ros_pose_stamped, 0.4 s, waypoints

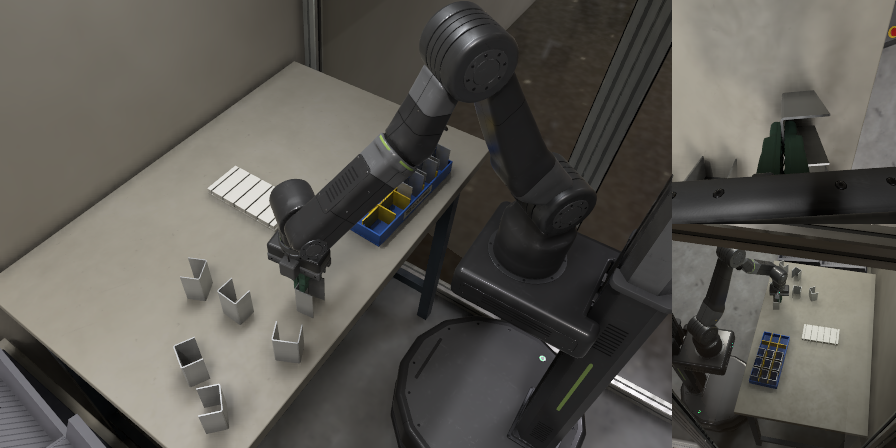R 393 360 62, 0 0 -100, -99 -13 0, 2. Base. Camera -22 839 960, 38 -54 -75, -82 -57 0
pose: {position: {x: 0.3931, y: 0.3600, z: 0.0619}, orientation: {x: -0.752, y: 0.660, z: 0.000, w: 0.000}}
gripper: {position: 0.0016}
base: {forward: 0.0000, left: 0.0000, turn_left: 0.000}

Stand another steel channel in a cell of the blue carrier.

pose: {position: {x: 0.3921, y: 0.3469, z: 0.1530}, orientation: {x: -0.749, y: 0.663, z: 0.000, w: 0.001}}
gripper: {position: 0.0000}
base: {forward: -0.0001, left: -0.0001, turn_left: 0.000}
